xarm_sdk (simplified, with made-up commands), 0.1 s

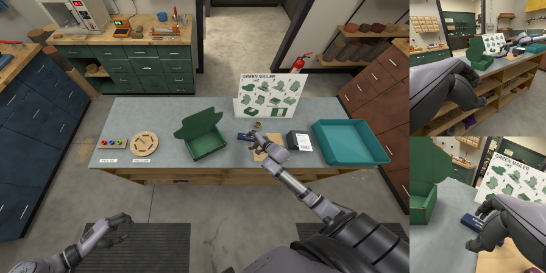R 409 -437 84, 30 18 -94, 86 -47 19, 64, tips 15 7 125, 24 86 125, 5 86 125, -11 40 66, -27 38 60. L 289 271 204, -24 -55 -80, -75 63 -21, 32, tips 15 -23 124, 23 -70 125, 5 -70 125, -11 -40 66, -27 -37 59. Base. Camera 217 -29 838, 41 -21 -89, -46 -89 0
right.set_servo_cartesian([409.4, -436.6, 84.1, 168.7, -17.3, 64.9])
right.set_gripper_position(569)
right.move_thumb(14.9, 7.1, 124.5)
right.move_index(24.1, 86.4, 125.3)
right.move_middle(5.0, 86.4, 125.5)
right.move_ring(-11.3, 40.3, 66.3)
right.move_little(-27.0, 37.6, 59.7)
left.set_servo_cartesian([289.1, 270.9, 204.1, -165.2, -34.1, -138.7])
left.set_gripper_position(283)
left.move_thumb(14.7, -23.3, 124.3)
left.move_index(22.6, -70.2, 125.2)
left.move_middle(5.0, -70.4, 125.4)
left.move_ring(-11.3, -40.0, 66.3)
left.move_little(-27.0, -37.5, 59.0)
base.move(0.0, 0.0, 0.0)

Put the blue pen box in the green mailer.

right.set_servo_cartesian([442.0, -484.5, 84.9, 171.3, -16.7, 55.2])
right.set_gripper_position(565)
right.move_thumb(15.0, 7.2, 124.5)
right.move_index(24.0, 86.6, 125.3)
right.move_ring(-11.3, 40.3, 66.5)
right.move_little(-27.0, 37.6, 59.1)
left.set_servo_cartesian([289.3, 270.5, 204.2, -165.3, -34.2, -138.8])
left.set_gripper_position(285)
left.move_thumb(14.8, -23.6, 124.4)
left.move_index(22.3, -69.4, 125.2)
left.move_middle(5.0, -70.2, 125.4)
left.move_ring(-11.3, -40.0, 66.2)
left.move_little(-27.0, -37.6, 58.4)
